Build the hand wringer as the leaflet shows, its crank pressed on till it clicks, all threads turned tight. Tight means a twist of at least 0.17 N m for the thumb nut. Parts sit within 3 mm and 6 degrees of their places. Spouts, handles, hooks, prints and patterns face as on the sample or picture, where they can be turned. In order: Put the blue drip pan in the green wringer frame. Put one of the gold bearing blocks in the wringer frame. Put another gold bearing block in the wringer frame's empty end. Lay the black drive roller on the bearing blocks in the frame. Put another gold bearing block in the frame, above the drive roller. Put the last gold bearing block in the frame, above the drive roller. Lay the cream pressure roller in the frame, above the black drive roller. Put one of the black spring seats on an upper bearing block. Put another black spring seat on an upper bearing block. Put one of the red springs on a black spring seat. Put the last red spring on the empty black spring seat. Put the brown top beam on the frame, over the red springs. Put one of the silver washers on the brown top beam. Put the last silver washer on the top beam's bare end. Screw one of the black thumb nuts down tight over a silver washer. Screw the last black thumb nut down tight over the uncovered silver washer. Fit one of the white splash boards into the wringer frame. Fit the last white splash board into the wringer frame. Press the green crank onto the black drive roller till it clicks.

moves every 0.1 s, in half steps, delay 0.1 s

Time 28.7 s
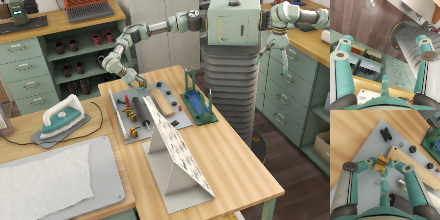C536 R448727622558577527542500409021t500470647i511505647m488505647e437672673 L611681570500600500403500523142t500582647i571459647m429459647e678640581

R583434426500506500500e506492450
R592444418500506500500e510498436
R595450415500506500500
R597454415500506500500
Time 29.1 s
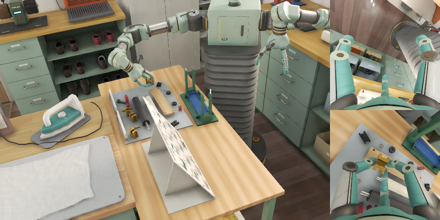C536 R463717609559577525539500408021t500470647i511505647m488505647e438672664 L611681570500600500403500523142t500582647i571459647m429459647e678640581

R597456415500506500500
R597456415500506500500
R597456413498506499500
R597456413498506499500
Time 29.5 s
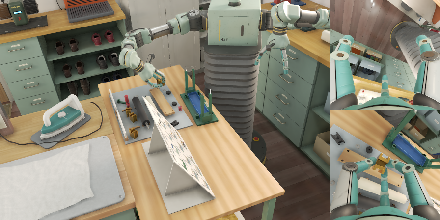C536 R479710593559577523536501407021t500470647i511505647m488505647e443673650 L611681570500600500403500523142t500582647i571459647m429459647e678640581

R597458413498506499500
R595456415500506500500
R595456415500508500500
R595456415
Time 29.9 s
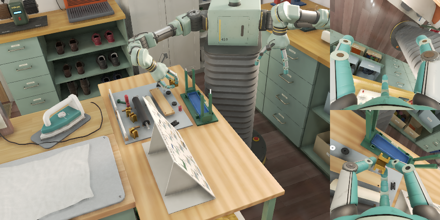C536 R496703578560577521532500405021t500470647i511505647m488505647e451673634 L611681570500600500403500523142t500582647i571459647m429459647e678640581

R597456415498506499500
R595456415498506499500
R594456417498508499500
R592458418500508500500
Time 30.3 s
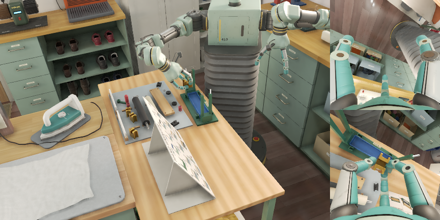C536 R512696562561577518529500404021t500470647i511505647m488505647e463670618 L611681570500600500403500523142t500582647i571459647m429459647e678640581

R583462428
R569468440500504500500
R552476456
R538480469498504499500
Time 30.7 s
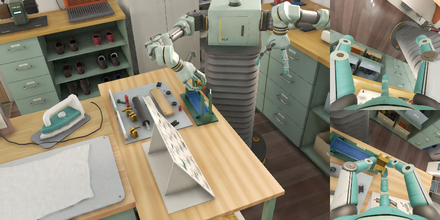C536 R525690550561577517526501403021t500470647i511505647m488505647e475665607 L612681570500600500403500523142t500582647i571459647m429459647e678640581

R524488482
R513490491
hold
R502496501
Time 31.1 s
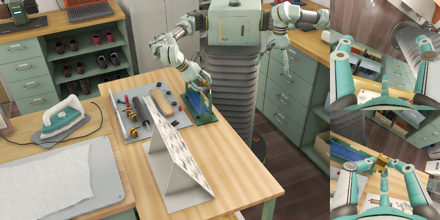C536 R529689547562577516525500403021t500470647i511505647m488505647e479663605 L611681570500600500403500523142t500582647i571459647m429459647e678640581

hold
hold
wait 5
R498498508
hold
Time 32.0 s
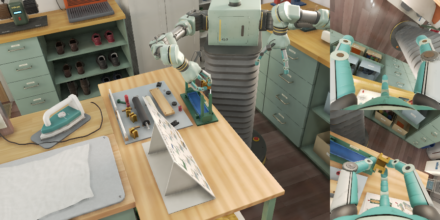C536 R529689547562577516525500403021t500470647i511505647m488505647e479663604 L611681570500600500403500523142t500582647i571459647m429459647e678640581

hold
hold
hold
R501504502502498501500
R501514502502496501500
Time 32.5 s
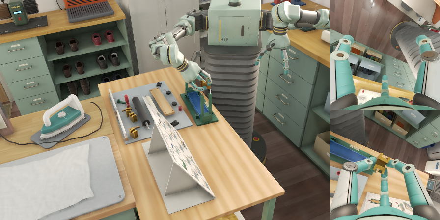C536 R528689547562577516525500403021t500470647i511505647m488504647e479664605 L611681570500600500403500523142t500582647i571459647m429459647e678640581

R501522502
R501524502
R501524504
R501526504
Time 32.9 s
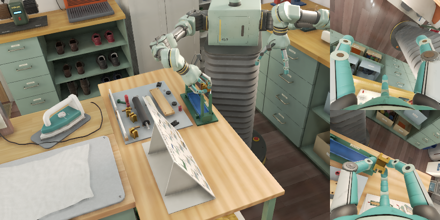C536 R529693547561577518527501404021t500470647i511505647m488505647e480666604 L611681570500600500403500523142t500582647i571459647m429459647e678640581

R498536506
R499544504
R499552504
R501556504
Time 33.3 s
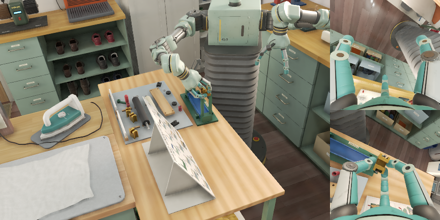C536 R529701547561577518527501404021t500470647i511505647m489505647e479670605 L611681570500600500403500523142t500582647i571459647m429459647e678640581

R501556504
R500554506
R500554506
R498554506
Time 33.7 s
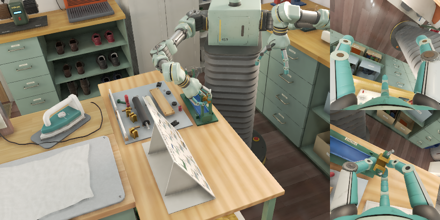C536 R529711547561577518527501404021t500470647i511505647m489505647e479676606 L611681570500600500403500523142t500582647i571459647m429459647e678640581

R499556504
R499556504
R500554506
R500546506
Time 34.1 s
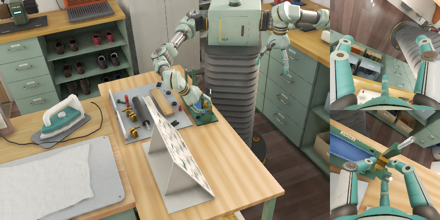C536 R529721547561577518527501404021t500470647i511505647m489505647e480682606 L612681570500600500403500523142t500582647i571459647m429459647e678640581

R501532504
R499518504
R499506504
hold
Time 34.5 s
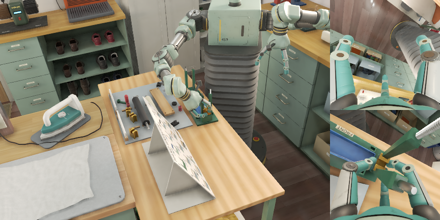C536 R529726547561577518527501404021t500470647i511505647m489505647e480685607 L611681570500600500403500523142t500582647i571459647m429459647e678640581

hold
hold
Rt500491500i504502500m496502500
Rt500492500
Rt500492499i504502500m496502500
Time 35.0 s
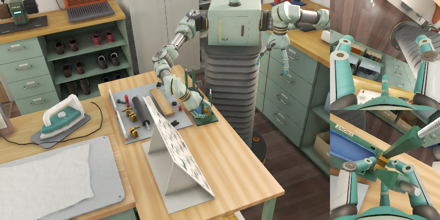C536 R529726547561577518527501404027t500464647i513506647m487506647e480685607 L611681570500600500403500523142t500582647i571459647m429459647e678640581

Rt500495499i504502499m496502499
R501498504t500499500i503502500m497502500
Rt500501500i501501500m499501500
Rt500503501
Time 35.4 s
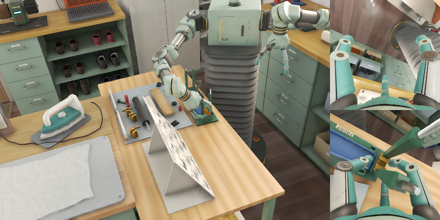C536 R529726547561577518527501404035t500461647i516508646m483508646e480685607 L611681570500600500403500523142t500582647i571459647m429459647e678640581

R501498504t500503500i500501500m500501500
hold
hold
hold
R499480504e509494490
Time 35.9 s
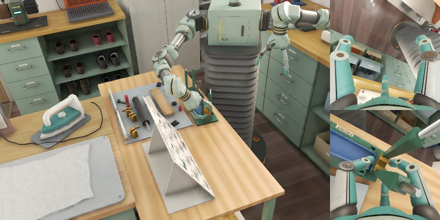C536 R529726547561577518527501404033t500464647i516509646m483509646e480685607 L611681570500600500403500523142t500582647i571459647m429459647e678640581

R499458504500498500500e509484490
R501428504494494500500e501466490
R501406504487488503500
R501386504477480506500
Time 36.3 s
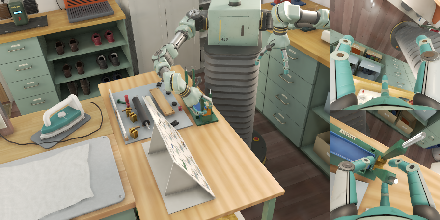C536 R528717547561578517529498404033t500464647i516509646m483509646e479680606 L611681570500600500403500523142t500582647i571459647m429459647e678640581

R498374506471474506500
R487370509467470507500
R469376514467468507500
R438406522468468510500
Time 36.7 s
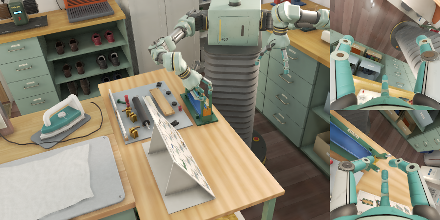C536 R526696548554583512545483412033t500464647i516509646m483509646e476666607 L612681570500600500403500523142t500582647i571459647m429459647e678640581

R410442531470468510500
R388486537470468510500
R383518540470466510500
R381540539471466513500
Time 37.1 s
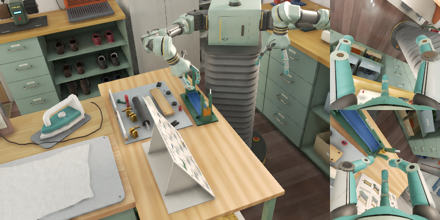C536 R509690553547588506563471428034t500464647i516509646m483509646e465660615 L611681570500600500403500523142t500582647i571459647m429459647e678640581

R383546538473466513500
R385548538473466515500
R387548539473464513500
R387548539475464516500
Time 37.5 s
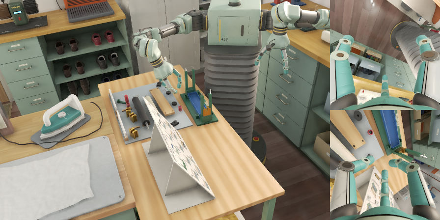C536 R488699559540592500578466448034t500464647i516509646m483509646e455662627 L611681570500600500403500523142t500582647i571459647m429459647e678640581

R386546536475464516500
R386546536477464516500
R386548536477464516500
R386548536478464519500
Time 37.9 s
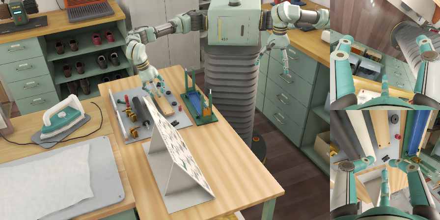C536 R468708564532595494590468471034t500464647i516509646m483509646e448664638 L611681570500600500403500523142t500582647i571459647m429459647e678640581

R388548537478462519500
R388546537478462519500
R390546537480464519500
R401540532482468518500
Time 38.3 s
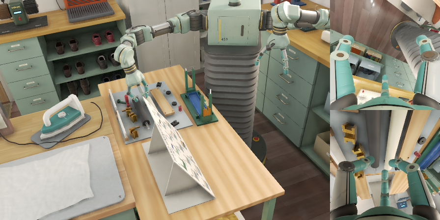C536 R448717570524596488597476496034t500464647i516509646m483509646e443666648 L611681570500600500403500523142t500582647i571459647m429459647e678640581

R420532527485474515500
R443522519490480512500
R461516514493486509500
R476508510496492507500
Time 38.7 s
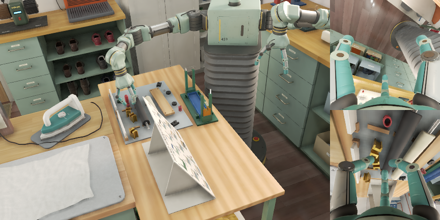C536 R435722574518597484598483511034t500464647i516509646m483509646e441667652 L611681570500600500403500523142t500582647i571459647m429459647e678640581

R488504507497496503500
hold
hold
hold
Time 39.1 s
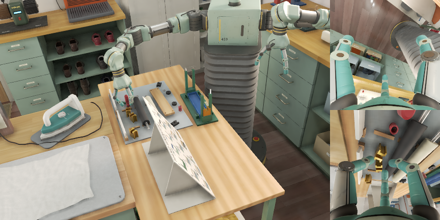C536 R433723574517597483598485513034t500464647i516509646m483509646e441668653 L611681570500600500403500523142t500582647i571459647m429459647e678640581

hold
hold
R504496501
R506494500
hold
hold
R504496501
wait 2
Rt500497500
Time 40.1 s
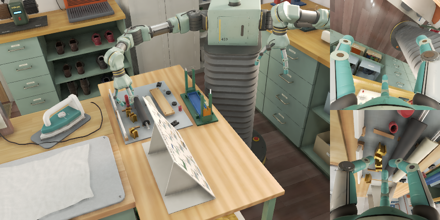C536 R434722574517597483598485513034t500464647i516509646m483509646e441668653 L611681570500600500403500523142t500582647i571459647m429459647e678640581

hold
hold
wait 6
R501510502
R501526502499498502500
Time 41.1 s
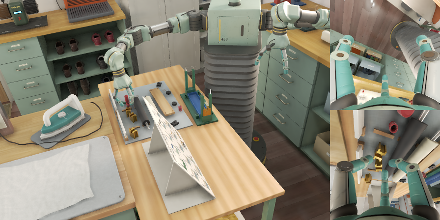C536 R434723574517597483598485513035t500461647i516509646m483509646e441668653 L611681570500600500403500523142t500582647i571459647m429459647e678640581

R501542504
R501548502
R501544502
R501536502
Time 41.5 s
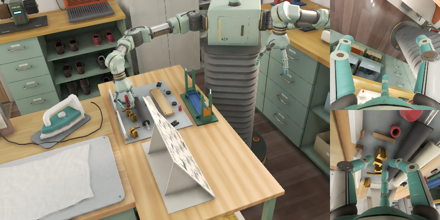C536 R433730574517597483598485514035t500461647i516509646m483509646e441671653 L611681570500600500403500523142t500582647i571459647m429459647e678640581

R501522502
R503514503
hold
hold
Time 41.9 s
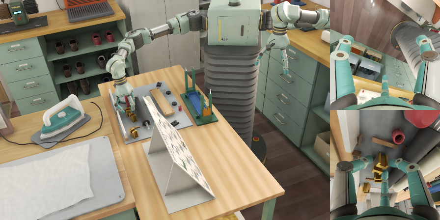C536 R433735574517597483598485513035t500461647i516509646m483509646e442673653 L611681570500600500403500523142t500582647i571459647m429459647e678640581

hold
Rt500509500i496498500m504498500
hold
Rt500509500i496498500m504498500
Rt500506500i496498500m504498500
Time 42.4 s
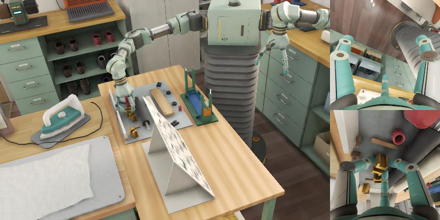C536 R433735574517597483598485513026t500468647i513508646m486508647e442673653 L611681570500600500403500523142t500582647i571459647m429459647e678640581

Rt500509499
Rt500510499i496497500m505497500
Rt500511498i496496500
Rt500512497i496494499m505495499
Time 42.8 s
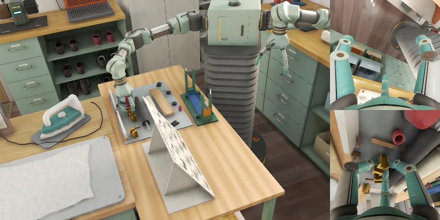C536 R433735574517597483598485513022t500472648i512509648m488508648e442673653 L611681570500600500403500523142t500582647i571459647m429459647e678640581

Rt500512495i495491497m506493496
Rt500510496i496490496m505491496
Rt500508496i497490496m504491496
hold
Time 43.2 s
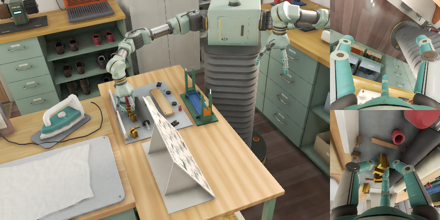C536 R433735574517597483598485513020t500473648i511507648m489508648e442673653 L611681570500600500403500523142t500582647i571459647m429459647e678640581

hold
hold
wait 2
R499498502
hold
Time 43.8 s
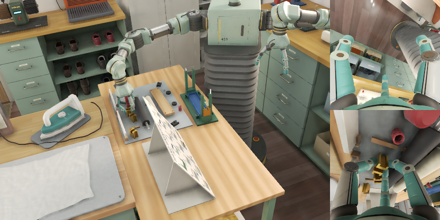C536 R433735574517597483598485514020t500471647i511506648m489506648e442673653 L611681570500600500403500523142t500582647i571459647m429459647e678640581

hold
hold
R501488502
R503474503
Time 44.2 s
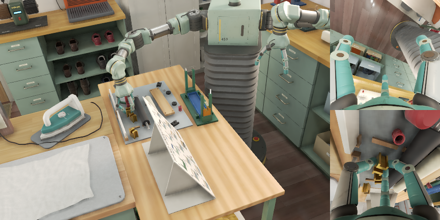C536 R433735574517597483598486513020t500471647i511506648m489506648e442673653 L611681570500600500403500523142t500582647i571459647m429459647e678640581

R505452504498496499500
R511432505499490502500
R529424514501478504500
R550424522500466506500
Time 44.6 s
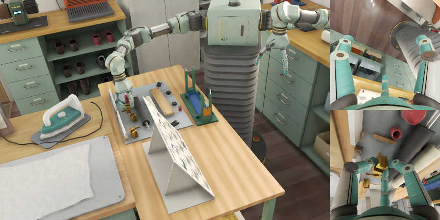C536 R434726575517597484597486519020t500471647i511506648m489506647e441669654 L611681570500600500403500523142t500582647i571459647m429459647e678640581

R566432531502458507500
R571440535502454507500
R575446536503454505500
R576450538503454505500
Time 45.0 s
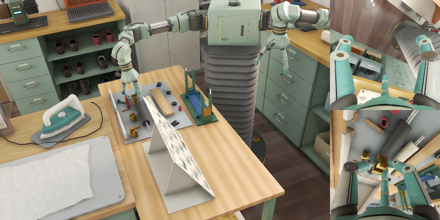C536 R446715581516598489590490543020t500471647i511506648m489506647e440664658 L611681570500600500403500523142t500582647i571459647m429459647e678640581

R578452539503454503500
R580452539503452503500
R581452537503452503500
R578452539501454502500
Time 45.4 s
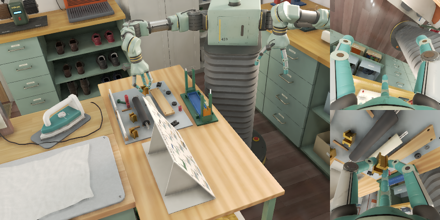C536 R459708587516599495574491566020t500471647i511506648m489506647e439660659 L611681570500600500403500523142t500582647i571459647m429459647e678640581

R578452539502454501500
R578452539502454499500
R579452537504454499500
R579452537504454499500
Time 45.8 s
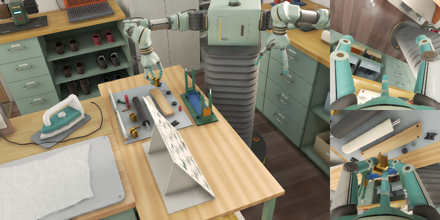C536 R472700594516599501553490584020t500471647i511506648m489506647e440656658 L611681570500600500403500523142t500582647i571459647m429459647e678640581

R581452537502454499500
R578452539502454499500
R578452539503454497500
R578454539503454497500
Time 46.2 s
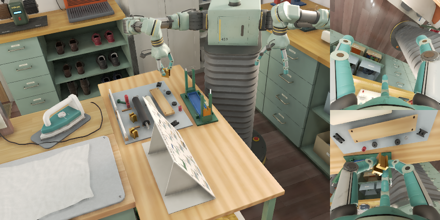C536 R486692600515599507528489595020t500471647i511506648m489506647e441652654 L611681570500600500403500523142t500582647i571459647m429459647e678640581

R580454539504454495500
R580456539504454495500
R580462539504454495500
R580470539504456495500
